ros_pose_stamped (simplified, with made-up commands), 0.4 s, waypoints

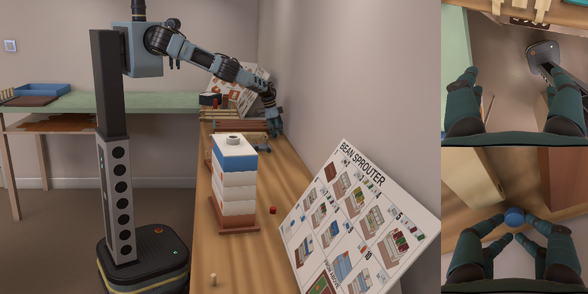R 629 -287 29, 25 -18 -95, 75 66 7, 30, tips 19 -23 131, 19 23 131, -19 8 131, -19 -10 131. L 343 309 302, 0 0 -100, -34 -94 0, 112, tips 19 66 131, 19 -66 131, -19 -66 131, -19 66 131. Base. Camera -477 -1650 543, 47 82 -32, 87 -49 1
right_pose: {position: {x: 0.6285, y: -0.2870, z: 0.0289}, orientation: {x: 0.411, y: 0.898, z: -0.033, w: 0.152}}
right_gripper: {position: 0.0300}
right_thumb: {thumb_x: 0.0186, thumb_y: -0.0229, thumb_z: 0.1312}
right_index: {index_x: 0.0186, index_y: 0.0232, index_z: 0.1308}
right_middle: {middle_x: -0.0186, middle_y: 0.0081, middle_z: 0.1311}
right_ring: {ring_x: -0.0186, ring_y: -0.0099, ring_z: 0.1310}
left_pose: {position: {x: 0.3427, y: 0.3094, z: 0.3019}, orientation: {x: -0.985, y: 0.173, z: -0.001, w: 0.001}}
left_gripper: {position: 0.1117}
left_thumb: {thumb_x: 0.0186, thumb_y: 0.0661, thumb_z: 0.1310}
left_index: {index_x: 0.0186, index_y: -0.0661, index_z: 0.1310}
left_middle: {middle_x: -0.0186, middle_y: -0.0661, middle_z: 0.1310}
left_ring: {ring_x: -0.0186, ring_y: 0.0661, ring_z: 0.1310}
base: {forward: 0.0000, left: 0.0000, turn_left: 0.000}

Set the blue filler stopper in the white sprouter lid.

right_pose: {position: {x: 0.6284, y: -0.2872, z: 0.0287}, orientation: {x: 0.411, y: 0.898, z: -0.033, w: 0.152}}
right_gripper: {position: 0.0124}
right_thumb: {thumb_x: 0.0186, thumb_y: -0.0149, thumb_z: 0.1287}
right_index: {index_x: 0.0186, index_y: 0.0122, index_z: 0.1278}
right_middle: {middle_x: -0.0186, middle_y: -0.0042, middle_z: 0.1261}
right_ring: {ring_x: -0.0186, ring_y: 0.0022, ring_z: 0.1259}
left_pose: {position: {x: 0.3426, y: 0.3093, z: 0.3020}, orientation: {x: -0.985, y: 0.173, z: -0.001, w: 0.002}}
left_index: {index_x: 0.0186, index_y: -0.0662, index_z: 0.1310}
left_middle: {middle_x: -0.0186, middle_y: -0.0662, middle_z: 0.1310}
base: {forward: -0.0001, left: -0.0002, turn_left: 0.000}
